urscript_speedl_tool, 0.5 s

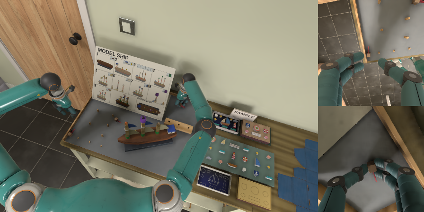R 213 1008 687, 0 100 1, 80 0 60, 8, tips 0 -12 145, 12 14 147, -12 12 147. L -373 855 503, 0 100 0, 87 0 -49, 27, tips 0 22 145, 12 -22 146, -12 -22 147. Base. Camera 1839, 6 83 55, 100 -8 0

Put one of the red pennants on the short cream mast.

speedl(in_tool([-0.011, 0.006, -0.131, 0.00, 0.00, 0.00]), a=5) # right
rq_move(255) # right
set_thumb([0.000, 0.000, 0.000]) # right
set_index([0.000, -0.002, -0.002]) # right
set_middle([0.000, 0.000, 0.000]) # right
speedl(in_tool([0.000, 0.000, 0.000, 0.00, 0.00, 0.00]), a=5) # left
rq_move(200) # left
set_thumb([0.000, 0.000, 0.000]) # left
set_index([0.000, 0.000, 0.000]) # left
set_middle([0.000, 0.000, 0.000]) # left
set_base([0.000, 0.000, 0.000])
